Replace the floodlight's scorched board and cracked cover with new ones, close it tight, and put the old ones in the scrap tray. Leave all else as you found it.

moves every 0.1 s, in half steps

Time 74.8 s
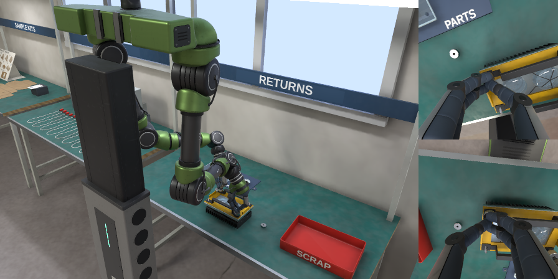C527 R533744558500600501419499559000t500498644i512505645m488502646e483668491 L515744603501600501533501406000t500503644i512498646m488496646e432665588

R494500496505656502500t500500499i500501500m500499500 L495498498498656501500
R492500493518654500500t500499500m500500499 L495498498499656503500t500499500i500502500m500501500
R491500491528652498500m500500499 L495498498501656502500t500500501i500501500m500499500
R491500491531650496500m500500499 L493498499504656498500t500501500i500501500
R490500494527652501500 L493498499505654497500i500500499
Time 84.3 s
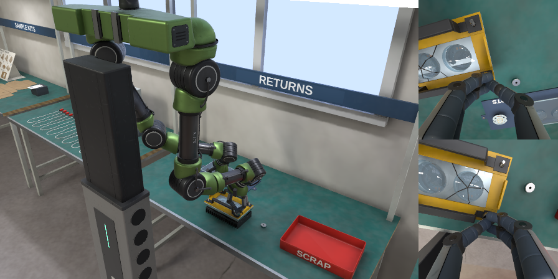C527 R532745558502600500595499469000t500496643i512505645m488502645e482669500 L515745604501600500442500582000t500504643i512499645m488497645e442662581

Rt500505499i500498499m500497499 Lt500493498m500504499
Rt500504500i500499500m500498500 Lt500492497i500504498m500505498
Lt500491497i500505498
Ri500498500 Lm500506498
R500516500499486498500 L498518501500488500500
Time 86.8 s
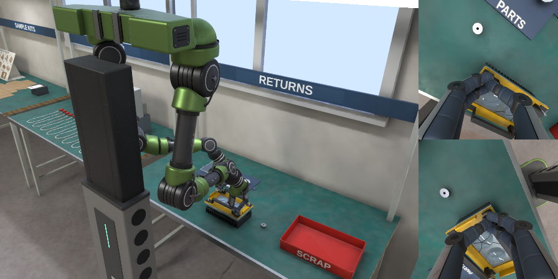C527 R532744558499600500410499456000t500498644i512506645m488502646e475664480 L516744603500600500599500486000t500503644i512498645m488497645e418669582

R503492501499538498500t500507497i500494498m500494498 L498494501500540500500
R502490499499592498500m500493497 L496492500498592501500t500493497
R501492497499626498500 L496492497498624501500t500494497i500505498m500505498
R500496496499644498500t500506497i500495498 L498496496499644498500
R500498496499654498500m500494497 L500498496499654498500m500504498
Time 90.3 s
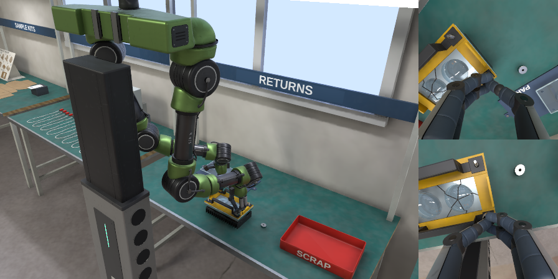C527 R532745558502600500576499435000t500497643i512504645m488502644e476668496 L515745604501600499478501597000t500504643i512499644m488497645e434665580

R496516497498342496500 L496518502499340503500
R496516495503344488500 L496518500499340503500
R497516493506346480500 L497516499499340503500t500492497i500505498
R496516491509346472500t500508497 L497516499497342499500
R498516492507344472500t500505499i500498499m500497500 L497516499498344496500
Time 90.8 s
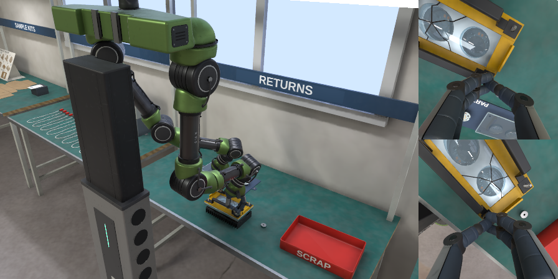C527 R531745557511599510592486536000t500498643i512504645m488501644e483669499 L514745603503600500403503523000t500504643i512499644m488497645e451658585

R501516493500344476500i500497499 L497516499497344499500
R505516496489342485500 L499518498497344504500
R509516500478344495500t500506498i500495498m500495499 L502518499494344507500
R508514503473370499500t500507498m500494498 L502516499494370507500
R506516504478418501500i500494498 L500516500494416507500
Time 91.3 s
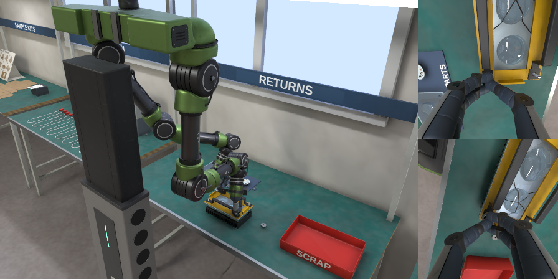C527 R531745557507599512514487598000t500499643i512505645m488502645e484669497 L515744603501600501430502429000t500504643i512499644m488498645e451657591

R504516500t500507497 L498516501495460504500
hold
R501516497498496501500
hold
R501516497498498501500
hold
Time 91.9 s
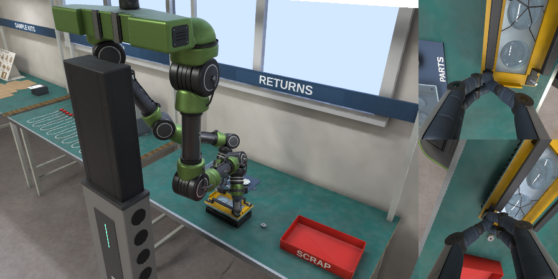C527 R532745557505599511505489599000t500499643i512505645m488502645e485669498 L515744603501600500437500422000t500504643i512499645m488498645e450657592

R502516499496490502500 L497516499501490502500
R504516500486452504500 L500518500500450500500
R506516504477406507500 L500518500500402500500
R506516504477368502500 L500518500500364500500
R505516502484350499500 L500518500498346501500
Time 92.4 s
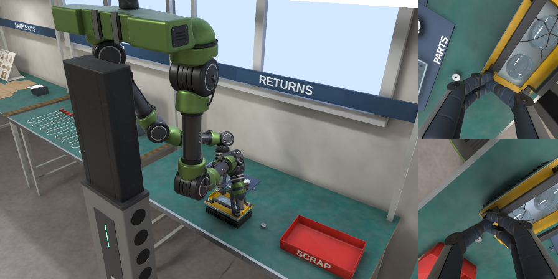C527 R532745557500600503456498590000t500498643i512505645m488501645e486669499 L515744603501600501485501401000t500503643i512499645m488498645e443661591

R505516502493344499500 L501518502498342501500
R505516502497342499500 L501518502498340501500
R505516502497340499500 L501518502498342501500
R504514503499344498500 L501516502497344499500
R504510503498356496500 L501512502497358499500
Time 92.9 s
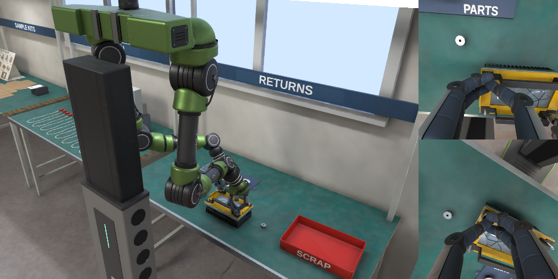C527 R532745557499600501400499501000t500498643i512505645m488501645e480666485 L515744603500600501582501442000t500503643i512499645m488497645e425667585

R502506504499372498500 L499508503497372499500
R502502504501400497500 L501504502497400499500i500506498
R504496503501466497500 L500498500499464498500
R503492501501534497500 L499494498499532498500
R501490497499588498500 L496492497500588500500
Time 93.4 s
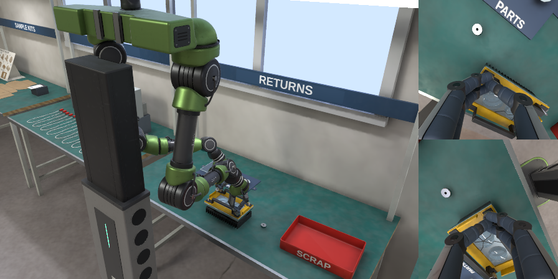C527 R532744558499600500406499467000t500498643i512505645m488502646e475664480 L515744604500600500597500474000t500503643i512498645m488497645e418669581

R500492496499622498500 L496492497500622500500
R501496497499642498500 L498496496500642500500
R501498497499652498500 L498498496497652499500
R498498496498656501500 L499498498497656499500
R496498497498656501500 L497498499497658499500
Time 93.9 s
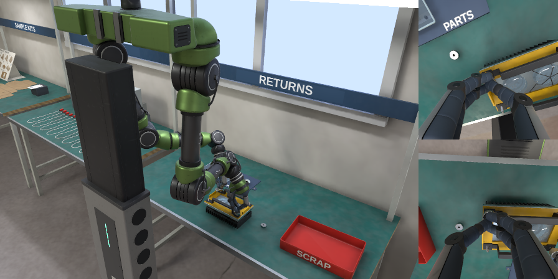C527 R533743558500600501422499562000t500498643i512505645m488502646e483668490 L515743603500600501529501404000t500503643i512498645m488497645e430666587

R494500496503656501500t500503499i500498499m500497499 L496498497498658501500t500497499i500503499m500502499
R493500494513654500500t500499500i500501500m500499500 L495498498499656503500t500500501i500500501m500499500
R491502491523652498500t500499500m500499500 L495500498501656502500i500499500
R491508491531650496500m500500499 L493506499502654499500
R492514493525614497500 L492512497502618499500t500500499
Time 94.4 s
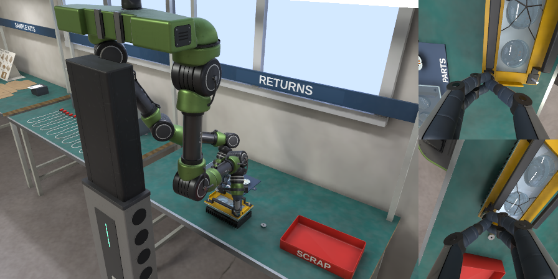C527 R532744557507599512518486597000t500497644i512506646m488503646e484669497 L515744603502600500427502431000t500503644i512496646m488495646e447659591

R497516495504526500500 L495514498501528502500
R503514501484438503500 L497516499500436504500t500497499i500503499m500503499
R505514506469378506500t500502499i500497499m500497499 L500518500497374504500t500493497i500506498m500506498
R506516508468354506500t500506498i500494498m500494498 L499518498497350504500t500492497i500507498
R504516505477346502500t500507497i500493498m500493498 L499518498498342501500i500506498
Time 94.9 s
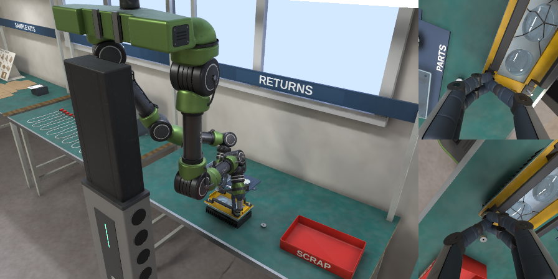C527 R532745557501600504471497596000t500498643i512505645m488502645e486669499 L515744603500600501469501405000t500503643i512499645m488496645e446659592

R503516501487342500500 L499518498498340501500m500506498
R502516499495342498500 L499518498497340499500
R504516498496340497500t500508497 L499518498497340499500
R504516498499340498500 L499518498497340499500
R503514501499346498500 L500516500497346499500
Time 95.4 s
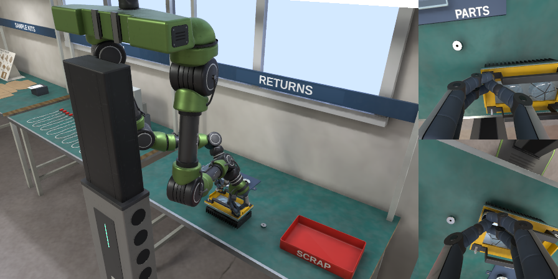C527 R532745558499600501401499517000t500498643i512505645m488501645e481667487 L515744603499600501572501430000t500502643i512499645m488496645e427667586

R503510501499360498500m500495498 L500512500499360498500
R503506501499374498500 L500508500499374498500
R503500501500416496500 L502502499499416498500t500493497
R504496498500486496500 L502498499498486496500
R504490498500550496500t500507497 L501492497499550498500
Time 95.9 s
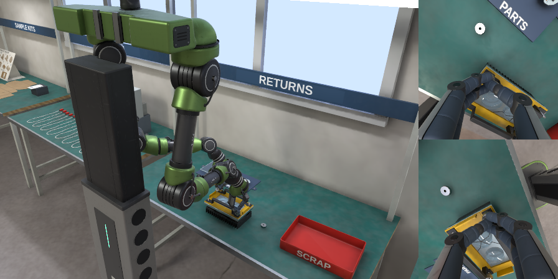C527 R532744558499600500409499460000t500498643i512505645m488502645e474664480 L515744604499600500598501482000t500502644i512498646m488497645e418669581

R502490499499600498500 L499492498499600498500
R502492499499628498500 L501492497499628498500i500506497
R502494499499646498500 L499494498499646498500
R501496497499654498500 L498496496497654499500
R499498498499656498500 L498496496497638499500
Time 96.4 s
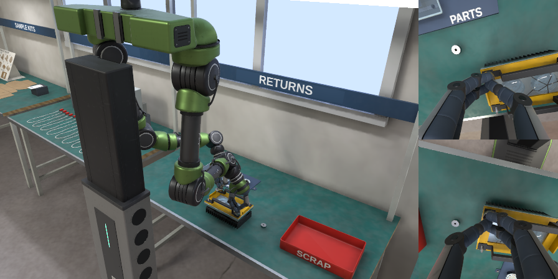C527 R533743557499600501413499550000t500498643i512505645m488502646e482667488 L515743603500600501544501410000t500502644i512498646m488497645e428666586

R496500497499656498500 L498496496497610499500
R496498495506654499500t500501500i500499500m500499500 L499496498497570499500t500496499i500504499m500503499
R493498494517652499500t500499500i500501500m500500501 L497496499498536501500t500501500i500499500m500499500
R492500493528650498500t500499500m500500499 Lt500501500
R489500492532650498500m500500499 Lt500501500
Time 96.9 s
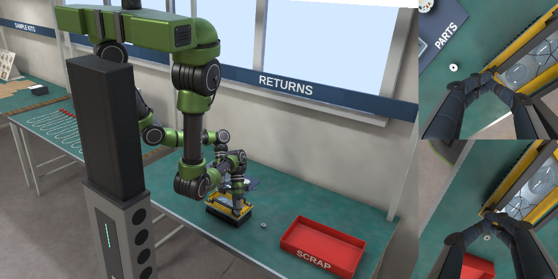C527 R532743557505599510504490599000t500497644i512506645m488503646e485669497 L515743603500600500504500400000t500504644i512497646m488495646e437663590

R492500493529652500500
R494500496520652506500i500499500 Lm500501500
R497500504509654515500t500499500
R499498507499652525500
R502498508492652530500
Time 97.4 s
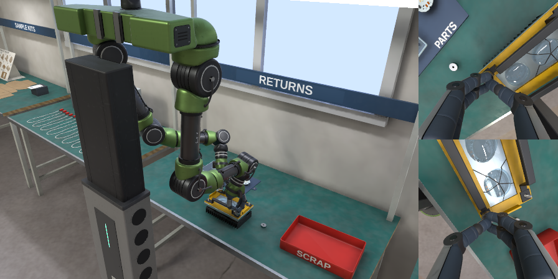C527 R531743557511599510590486541000t500497644i512506646m488503646e482669497 L515743603500600500504500400000t500504644i512497646m488496646e437663590

R503498507489650532500
R502498504490650527500
R499498503495652518500
R498498501499654507500m500501500
R496498502501656502500t500499500
